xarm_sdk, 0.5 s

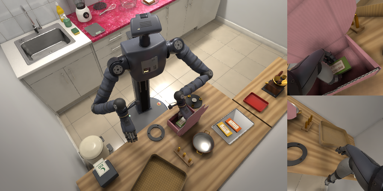R 455 -286 185, 0 0 -100, 100 0 0, 96, tips 15 -12 123, 21 106 124, 4 106 125, -13 107 122, -28 104 102. L 473 101 26, 3 -10 -99, -96 -27 0, 46, tips 15 -15 124, 21 -75 125, 4 -76 125, -12 -76 121, -28 -72 109. Base. Camera 903 -345 1220, -53 19 -82, 40 91 -5
right.set_servo_cartesian([455.4, -285.7, 184.6, -180.0, 0.0, 90.0])
right.set_gripper_position(850)
right.move_thumb(15.0, -12.0, 123.1)
right.move_index(21.1, 105.6, 124.2)
right.move_middle(4.0, 106.3, 125.3)
right.move_ring(-12.5, 106.7, 121.6)
right.move_little(-28.1, 104.4, 102.2)
left.set_servo_cartesian([472.8, 100.8, 26.0, 179.9, -6.2, -74.5])
left.set_gripper_position(403)
left.move_thumb(15.1, -15.1, 124.4)
left.move_index(21.1, -75.5, 125.2)
left.move_middle(4.0, -75.8, 125.1)
left.move_ring(-12.2, -76.0, 121.4)
left.move_little(-27.7, -72.3, 109.1)
base.move(0.0, 0.0, 0.0)

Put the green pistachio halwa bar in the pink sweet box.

right.set_servo_cartesian([455.3, -285.6, 184.6, -180.0, 0.0, 90.0])
left.set_servo_cartesian([472.1, 100.5, 18.9, 179.9, -6.3, -74.5])
left.set_gripper_position(424)
left.move_thumb(15.1, -13.3, 124.4)
left.move_index(21.2, -77.3, 125.5)
left.move_middle(4.0, -77.4, 125.2)
left.move_ring(-12.2, -77.6, 121.4)
left.move_little(-27.7, -74.3, 109.1)
base.move(0.2, 0.0, 0.0)
